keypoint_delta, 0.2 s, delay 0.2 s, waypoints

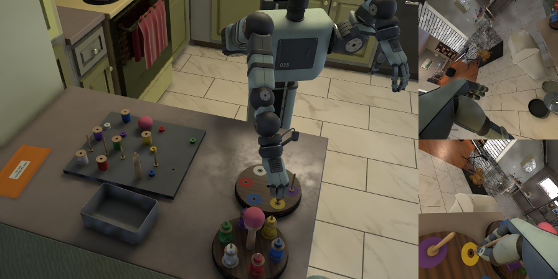R 197 844 737, 6 100 -4, 17 -5 -98, 0, tips 13 33 105, 13 48 105, 6 37 61, -8 34 54. L 513 630 990, 0 100 0, -38 0 92, 81, tips 13 10 103, 18 -89 104, 3 -89 105, -11 -90 102. Base. Camera 910, 0 66 75, 100 0 0

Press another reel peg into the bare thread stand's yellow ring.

R500513503t500502499i500497500m500500500r500500500 L500500500500500500499500500 B500500500
